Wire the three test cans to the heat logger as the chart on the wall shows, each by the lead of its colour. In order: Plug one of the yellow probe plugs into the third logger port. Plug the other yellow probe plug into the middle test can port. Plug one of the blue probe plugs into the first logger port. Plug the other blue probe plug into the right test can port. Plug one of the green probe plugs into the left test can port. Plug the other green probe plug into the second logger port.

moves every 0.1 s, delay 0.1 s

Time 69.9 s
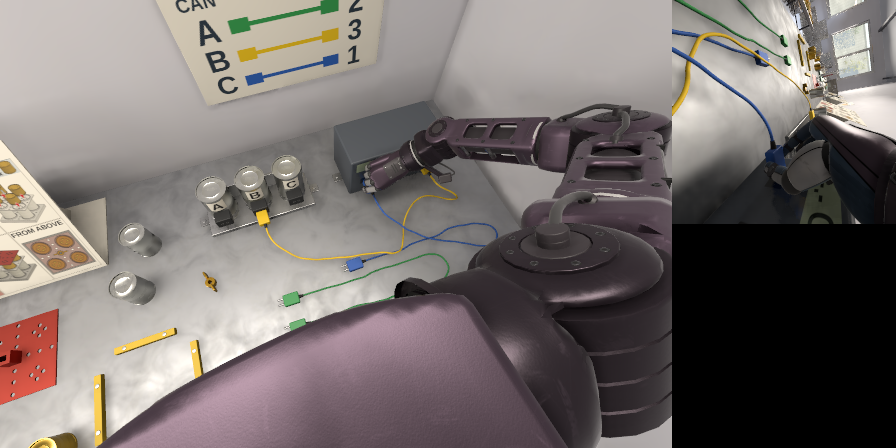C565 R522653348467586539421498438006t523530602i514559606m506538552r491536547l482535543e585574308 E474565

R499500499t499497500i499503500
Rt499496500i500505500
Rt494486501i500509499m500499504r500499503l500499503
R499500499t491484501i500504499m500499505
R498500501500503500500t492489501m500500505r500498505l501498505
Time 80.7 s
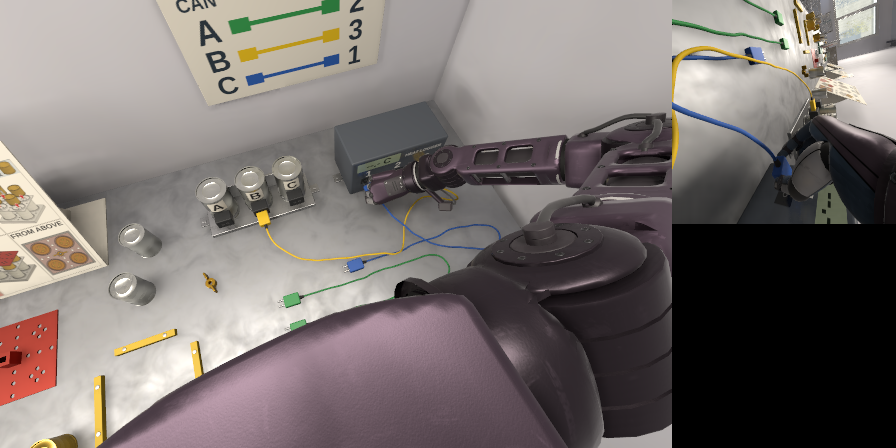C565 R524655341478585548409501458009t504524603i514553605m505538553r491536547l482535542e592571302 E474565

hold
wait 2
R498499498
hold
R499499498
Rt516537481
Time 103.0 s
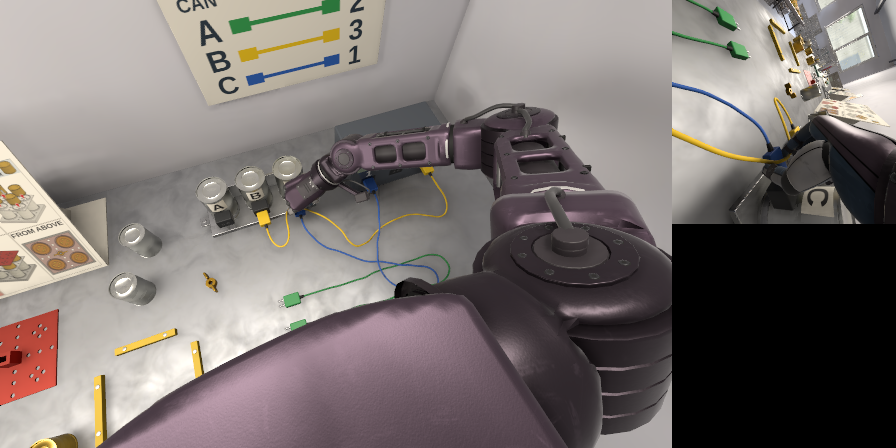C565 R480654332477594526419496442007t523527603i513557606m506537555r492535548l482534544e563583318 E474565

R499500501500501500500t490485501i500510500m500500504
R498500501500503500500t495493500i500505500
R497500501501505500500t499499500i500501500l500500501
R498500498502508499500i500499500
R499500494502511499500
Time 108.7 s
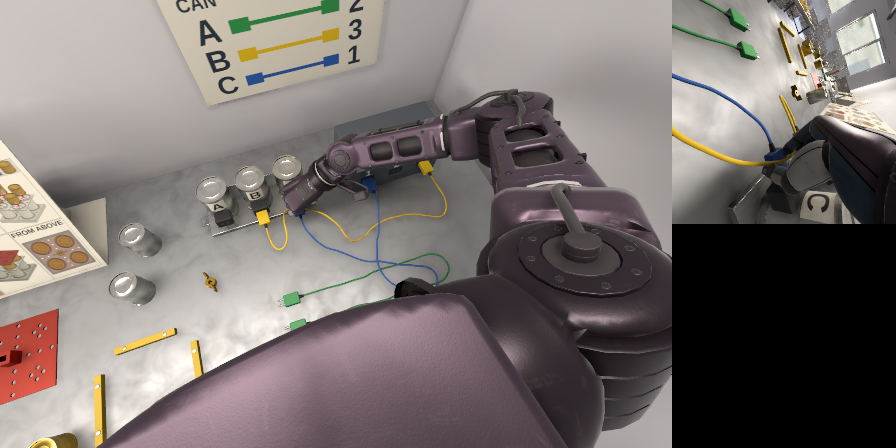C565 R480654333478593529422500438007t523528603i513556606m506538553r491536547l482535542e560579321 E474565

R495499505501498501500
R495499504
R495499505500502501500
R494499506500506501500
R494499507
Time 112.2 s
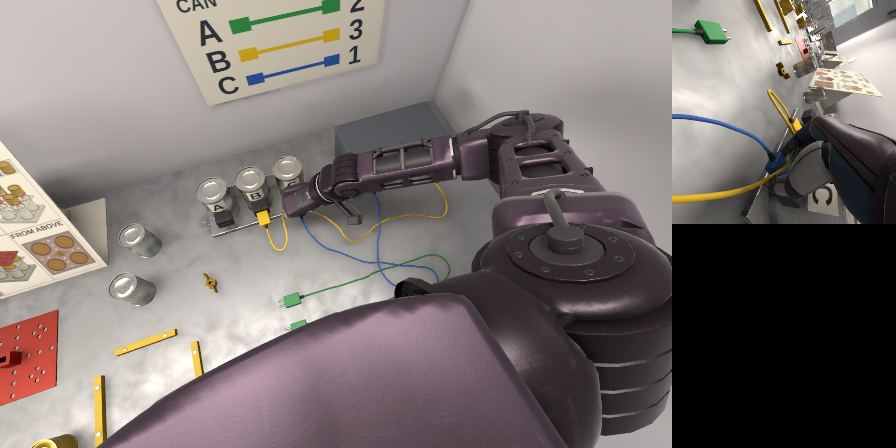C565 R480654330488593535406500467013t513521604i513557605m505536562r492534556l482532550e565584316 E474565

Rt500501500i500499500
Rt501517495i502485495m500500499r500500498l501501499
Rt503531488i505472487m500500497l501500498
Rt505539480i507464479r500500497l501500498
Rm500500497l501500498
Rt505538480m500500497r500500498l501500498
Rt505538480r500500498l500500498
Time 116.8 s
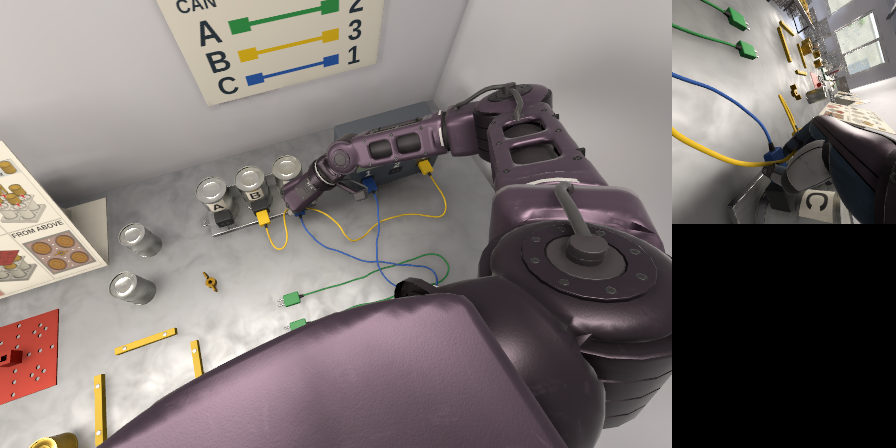C565 R479654333477593529422500438007t523528603i513557606m506538553r492534548l482534543e559578323 E474565

R495500505500498501500
R496500505500496501500
R496499505501495501500
R496499506501495501500
R496500506501496501500
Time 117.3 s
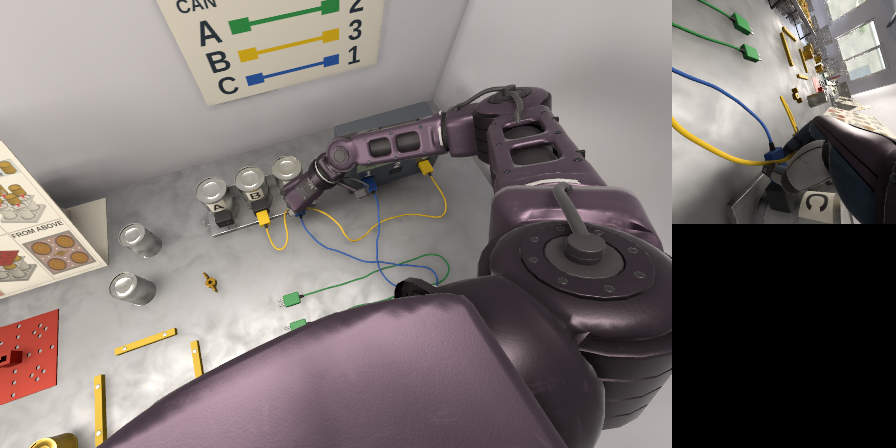C565 R480654333476593527425500434006t523529603i512557606m506538553r492534548l482534543e559578322 E474565

R496500506500498501500
R496499506500499501500
Rt495532482i509458477r500501499l500501499
hold
hold
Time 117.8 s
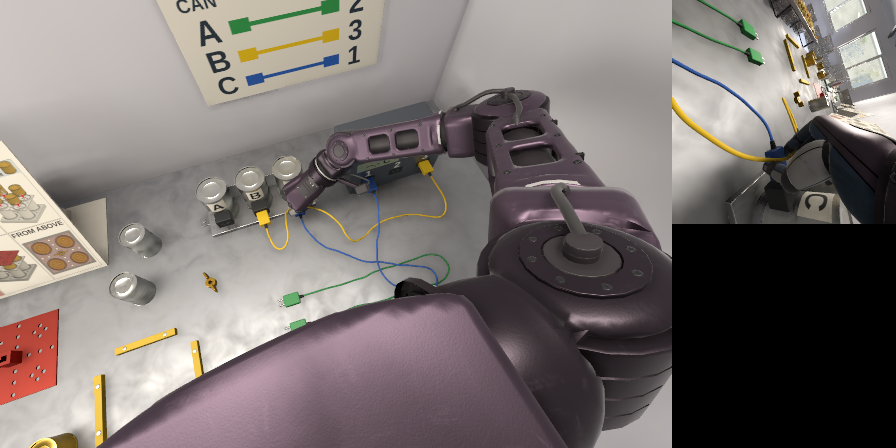C565 R480654333474593526428500430005t525531602i512558606m506538553r492535547l482535543e559579322 E474565

R497500502
R499500500t496531483i509458477r499501500e502497501
R499500499t495522490i506467485m500500502r500500501l500500501
R499500498t492502499i502487496m500499506r500499505l500499503
Rt492487502i501503499m500499507r500497505l501498506
R500500499500501500500t491485502i501506500m500500504r500499506l500499504
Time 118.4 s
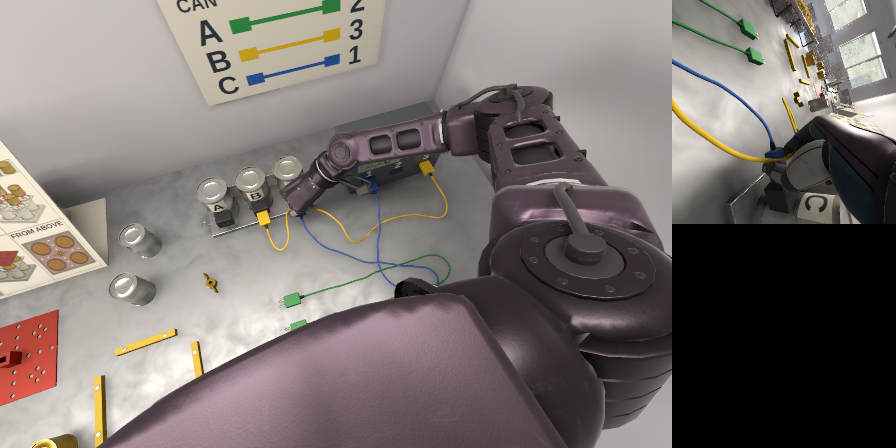C565 R480654332474593527428500431006t524529603i512558606m506537555r492535549l482534544e560578321 E474565

R499501498500506500500t489487501i501507500m500500502
R498501496500510500500t493494500i500504500m500500503r500501503l500500501
R498500494500507500500t497499500i499501500l500500501
R499500493t500502500i499499500r500500501l500500501
R500500495i500499500l500500501
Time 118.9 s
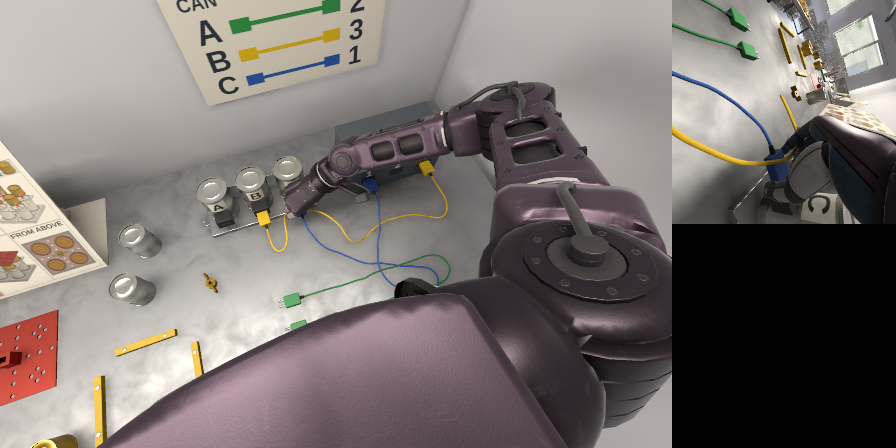C565 R480654331477593529422500438024t512514604i513564605m506536562r492534555l482533548e561577322 E474565

Rt501501500l501500501
hold
Rt500505500i500495500
Rt500505500
Rt500505500i500495500
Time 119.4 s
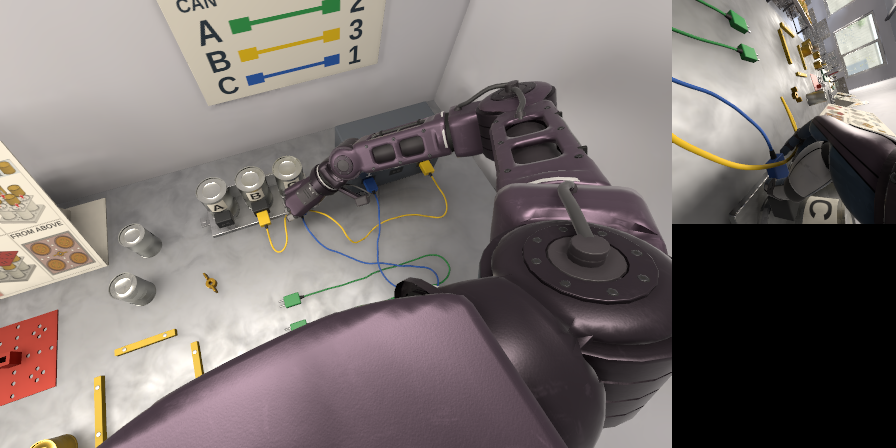C565 R480654330477593529422500438019t512517605i513561605m506536562r492534556l482533550e561577322 E474565

Rt500499500i500495500
Ri500495500
Ri500495500
Rt500502500i500499500
Rt501518496i502485495m500500499r500500499
Rt503530490i505474488m500500497r500500497l500500498
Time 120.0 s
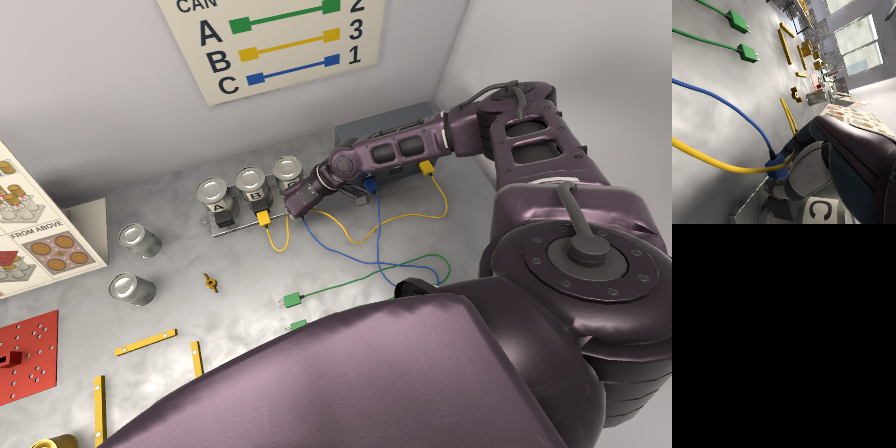C565 R480654330477593529422500438016t512517605i513555606m506536562r492534556l482533550e561577322 E474565

Rt503531488i505472486
Rt503532487i506471485m500500497
Rt503535485i506468483m500500497r500500498l500500498
Rt504539481i507464479r500500498
Rt504540480i508463478m500500497r500500498l501500498
Rr500500498l501501498
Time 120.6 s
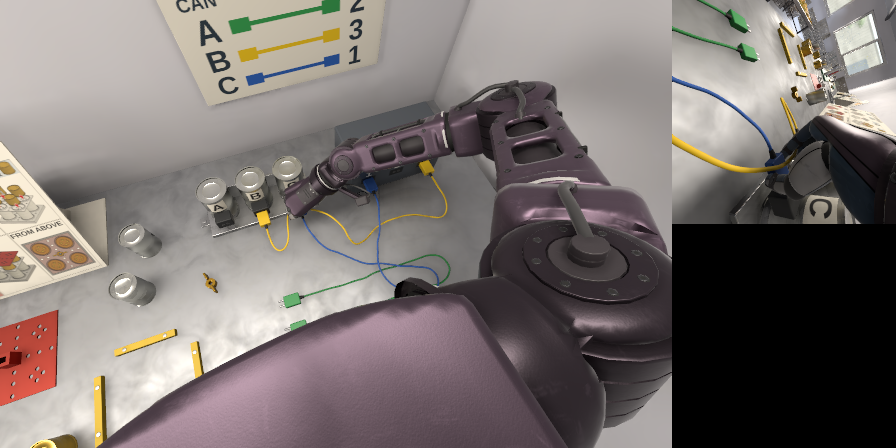C565 R480654330477593529421500438011t514521604i513553605m506537557r492534551l482533546e561577322 E474565

Rm500500497r500500498
hold
Rt504540479i508462477m500500498r500501498l500500498
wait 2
R498500497500506500500m500501499r499501499l499501500
R498500496500512500500
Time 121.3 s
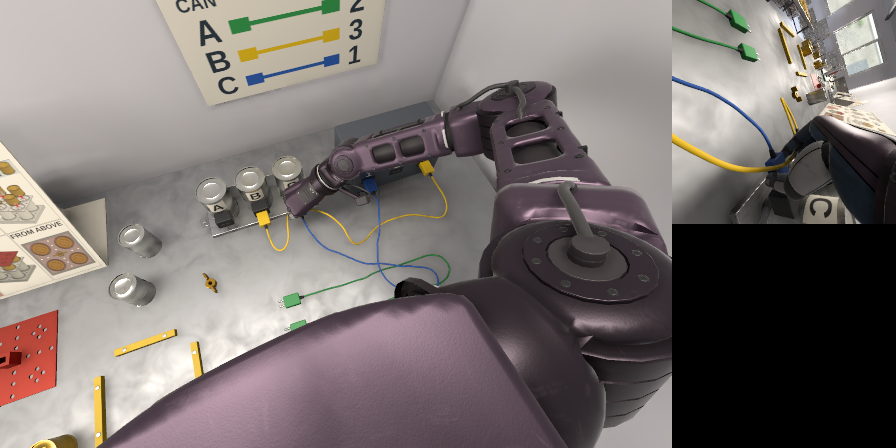C565 R480655330477593529421500439011t514522604i513554605m506537553r492535548l482534543e561577322 E474565

R498499495500515500500
R498499496500515500500
R499499498500512500500
R498499501500507500500
R498499502501503500500
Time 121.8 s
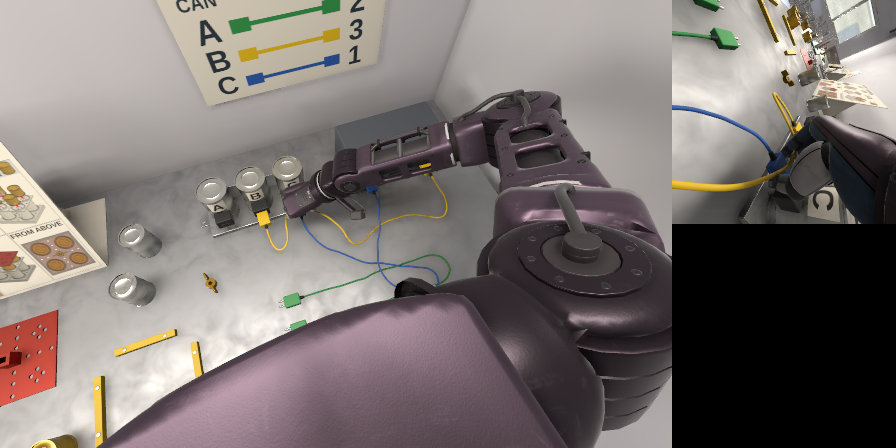C565 R480655330484593533409500459011t510522604i513553605m506538552r491535548l481535543e563579320 E474565

R498499503
R498499504
R497499505500499500500
R497499505501498500500
R498499504501498500500
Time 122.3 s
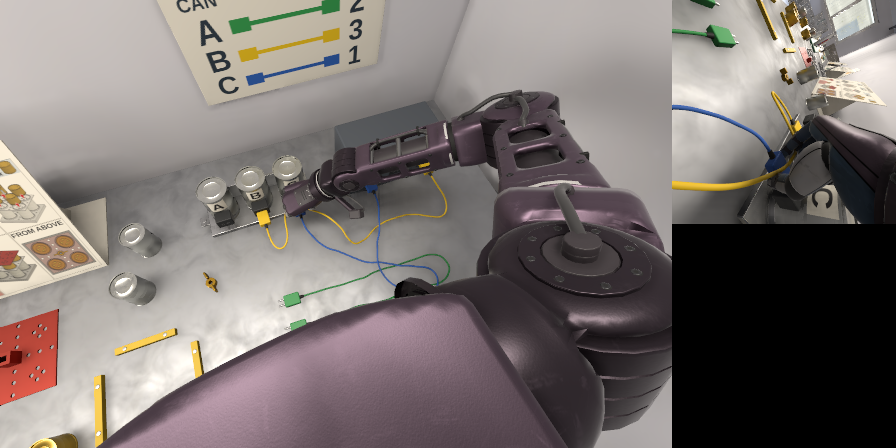C565 R480655331484593533409499459011t512522604i514553605m506538552r491535548l481535543e563579320 E474565

hold
hold
hold
R499500501t504536483i506465480m500500501
R499500499t502520493i503480492m500499504r500500502l501500501
R499500499t500501499i499502499m499498507r500499503l501499503
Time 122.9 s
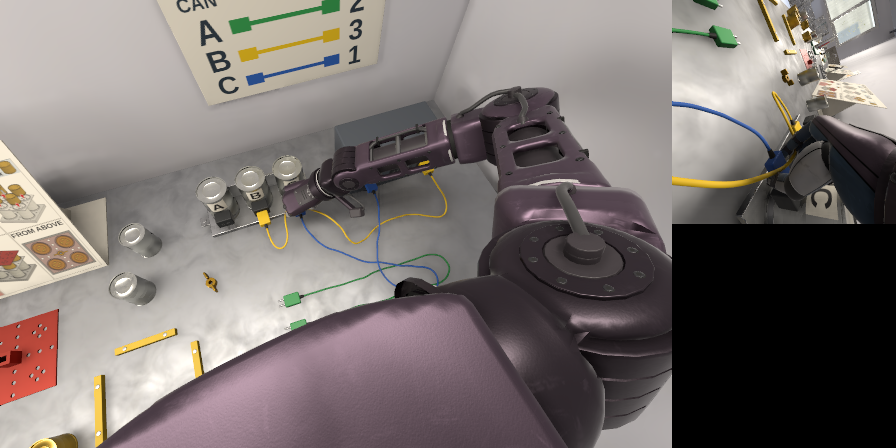C565 R480654331484593533410500457011t513522604i514554605m506538553r491535548l481535543e562578321 E474565

R499500499t500494500i498510500m499500505r500499507l501498504
R500500498502501501500t500493500i497511500m500500505r500499505l500499503
R499500498505501502500m500500504r500500504
R500501496510502504500t500498500i499502500m500500503l500500501
R500501496514503506500i500499500r500500501l500500501
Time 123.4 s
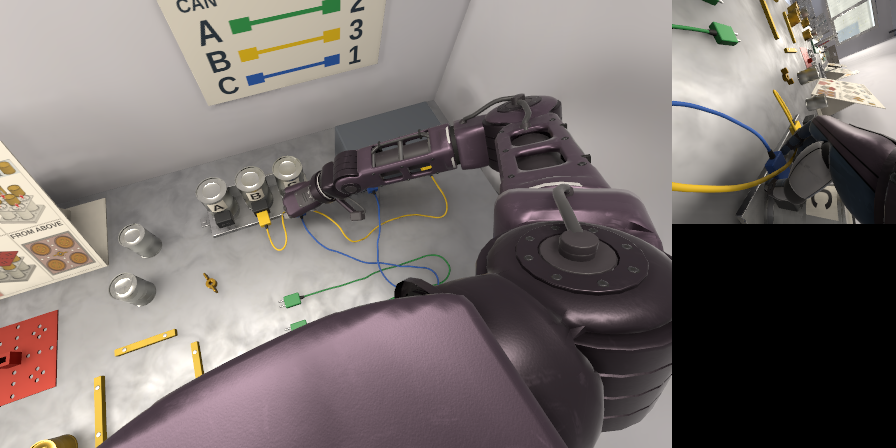C565 R480655330483591537409500458022t513515604i513564605m505536561r491534554l482534547e564580319 E474565

R501501496516504506500l500500501
R501501496516505507500l500500501
R501501496517505507500
R500501497516504506500
R500501498510502504500l501500501
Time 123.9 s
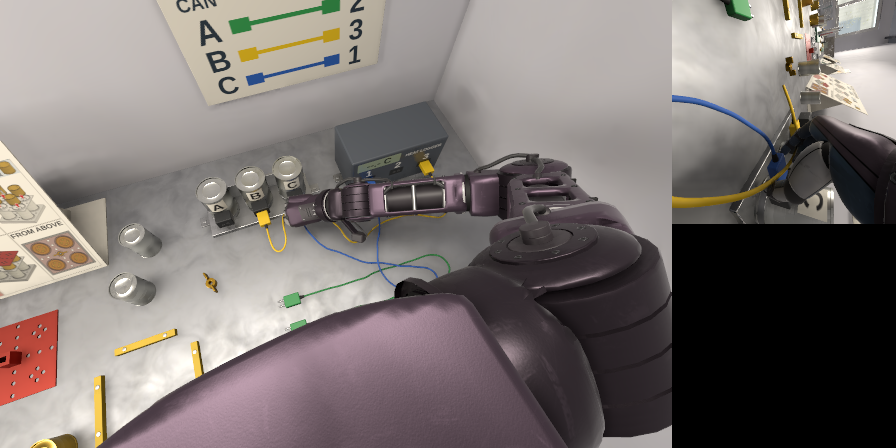C565 R480655330477576560406500465022t513515604i513563605m505536562r491534555l481534549e572595303 E474565

R500500499504501502500
R499500500
Rt500504500i500495500l500499501
hold
Rt500504500i500495500
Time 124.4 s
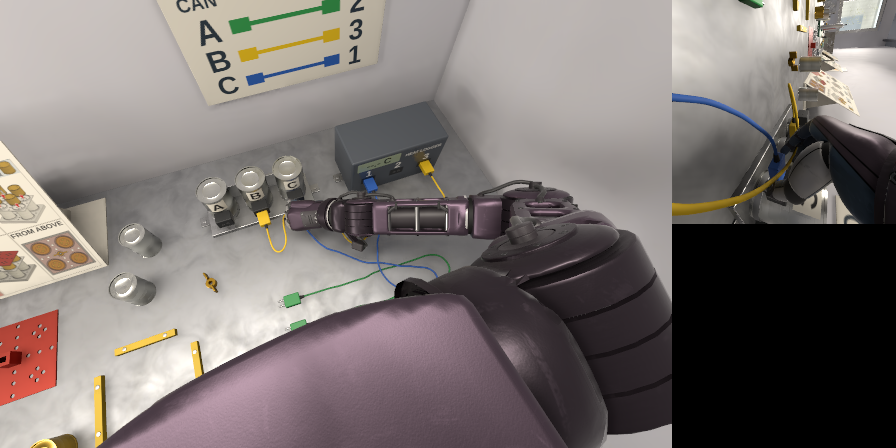C565 R480655330476570568406499467021t513516604i513562605m505536562r491534555l482533550e573599297 E474565

Rt500503500i500495500
Rt500503500i500495500
Rt500503500i500495500
Rt500501500i500499500
Rt501514497i502485495m500500499r500500499l501500499
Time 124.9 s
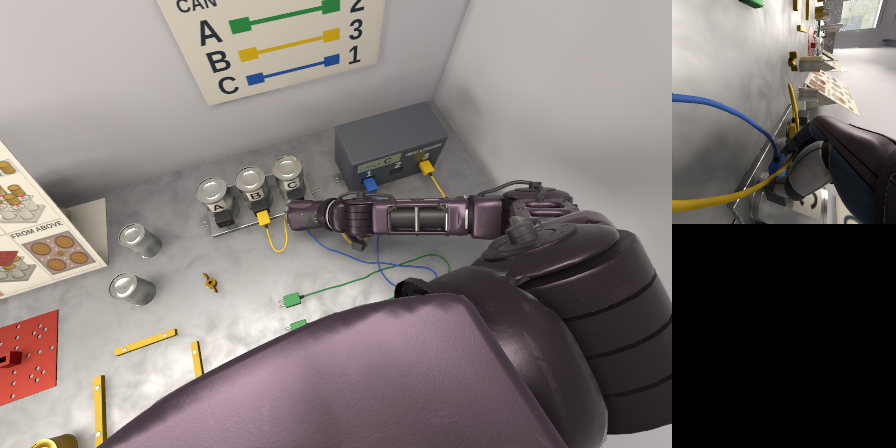C565 R480655330476570568406499467012t513521604i513554605m505537562r491534555l482533550e573599297 E474565

Rt503529489i505471486m500500497r500500497l501500498
Rt505538481i508463478
Rm500500497l501500498
Rt504537481m500500497r500500498l501500498
Rt505537481i508463478r500500498
Rt505538481m500500497r500500498l500500498
hold
Rt505538480i508462477m500500498r500500498l500500498
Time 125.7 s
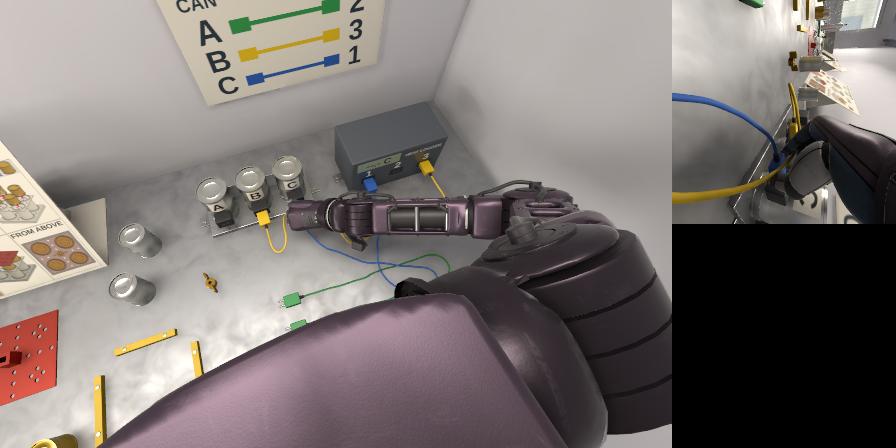C565 R480655330476570568406499467010t513523604i513554605m505537556r492534551l482533546e573599297 E474565

Rm500500498r500500498
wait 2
R498500501500497500500m500501499r500501499l500501499
R498500503500494500500
R498500505500494500500
R497500506500494500500
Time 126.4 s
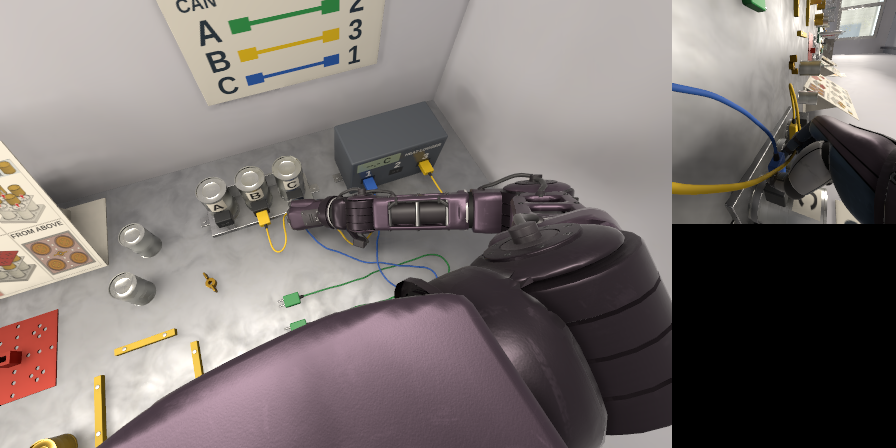C565 R480655330472570566407499462010t514523604i513554605m505538553r492534548l482534544e573598300 E474565

R496500507501494500500r500501499l500501499
R496500508501494500500
R496500508500495500500
R496501508500496500500
R496501507500496500500
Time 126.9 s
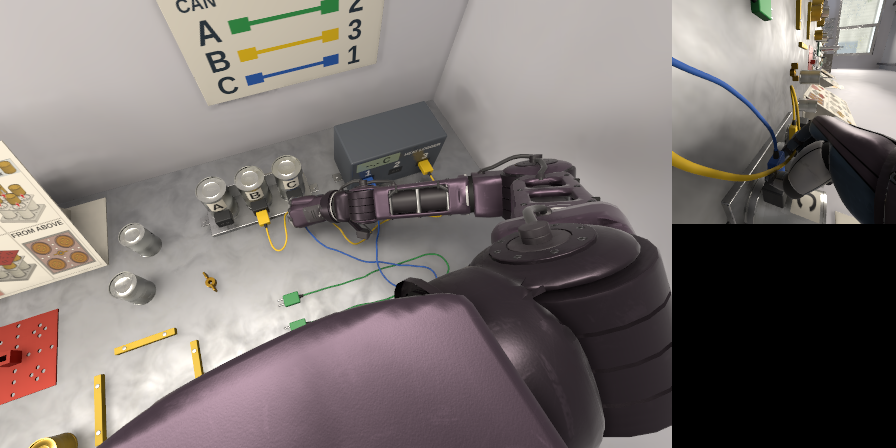C565 R480655332467570564411500454009t517524604i513554605m505538553r492535547l482535543e572593306 E474565

R496501506500497500500
hold
hold
R495500505500497501500
R496500505500495501500
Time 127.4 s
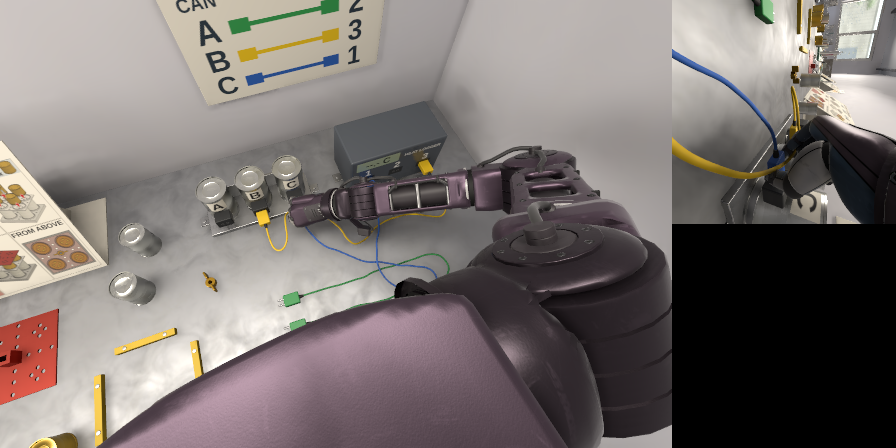C565 R480655332465570562413500451009t517524604i513554605m505538553r492535547l482535543e571591308 E474565

R495500506500499501500
R494500507501503500500
R494500507501500500500
R494501507500496501500
R495501508
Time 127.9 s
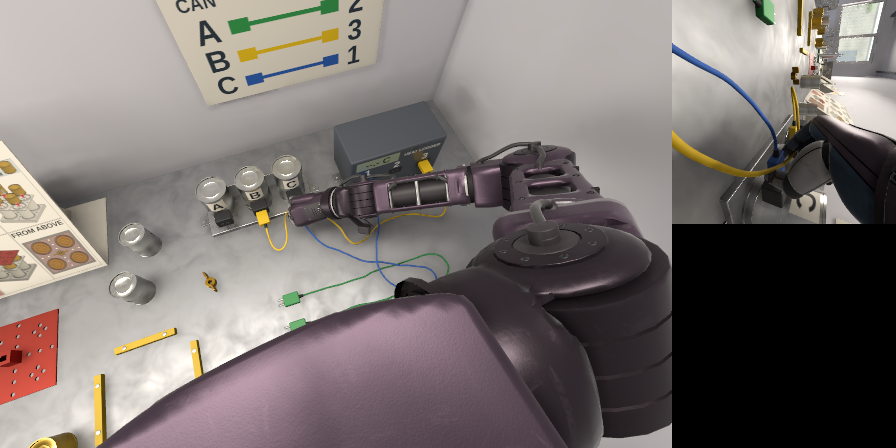C565 R479654332464570562414500449009t518524603i513554605m505538553r492535547l482535543e571590309 E474565

hold
hold
R495501501501505500500
R496501497501510501500
R497501495500513501500
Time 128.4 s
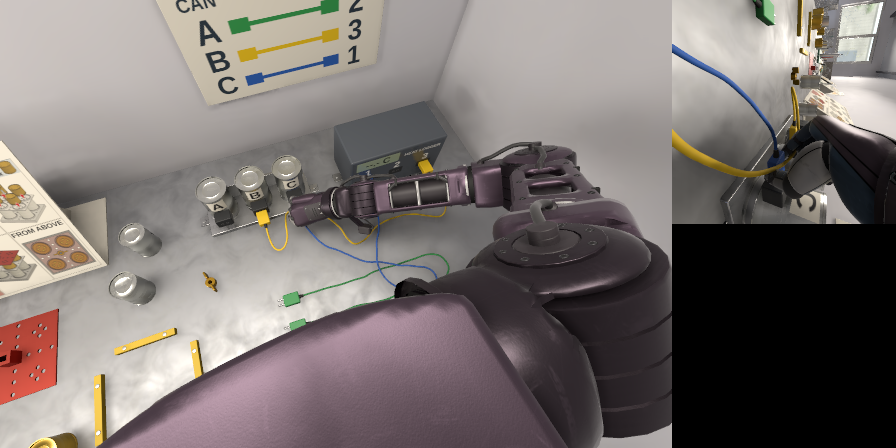C565 R480654332466570563413500452009t517524603i513555605m505538553r492535547l482535543e571590308 E474565

R497501494500512501500
R498500495500508500500
hold
hold
R498500500500498501500
